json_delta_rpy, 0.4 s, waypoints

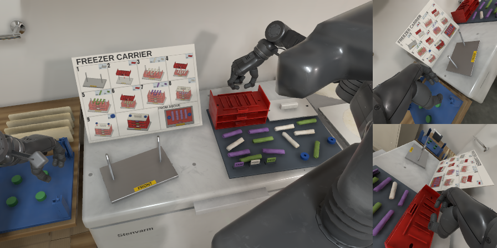R 560 -378 144, 0 0 -100, 40 92 0, 7, tips 17 31 106, 18 62 108, 7 44 74, -10 40 66, -22 39 60. L 516 281 191, 0 0 -100, -68 73 -1, 31, tips 15 -24 124, 23 -70 125, 6 -70 125, -10 -40 66, -21 -39 60. Base. Camera -43 246 782, 61 -39 -69, -54 -84 0

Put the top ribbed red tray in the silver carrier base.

{"right": {"position": {"x": 0.9, "y": -1.5, "z": -66.1}, "thumb": {"thumb_x": 0.0, "thumb_y": 0.2, "thumb_z": 0.6}, "index": {"index_x": 0.0, "index_y": 0.2, "index_z": 0.1}, "middle": {"middle_x": 0.0, "middle_y": 0.0, "middle_z": 0.1}, "ring": {"ring_x": -0.1, "ring_y": 0.3, "ring_z": 0.1}, "little": {"little_x": 0.2, "little_y": 0.0, "little_z": -0.1}}, "left": {"position": {"x": -1.3, "y": -0.3, "z": 1.3}, "rotation": {"roll": 0.0, "pitch": 0.0, "yaw": 0.1}, "grip": 0.33, "thumb": {"thumb_x": 0.1, "thumb_y": 0.3, "thumb_z": 0.1}, "index": {"index_x": 0.0, "index_y": -0.2, "index_z": 0.0}, "middle": {"middle_x": 0.0, "middle_y": -0.1, "middle_z": 0.0}, "ring": {"ring_x": 0.0, "ring_y": 0.0, "ring_z": -0.8}, "little": {"little_x": 0.2, "little_y": 0.0, "little_z": 0.1}}, "base": {"forward": -0.1, "left": 0.2, "turn_left": 0.0}}
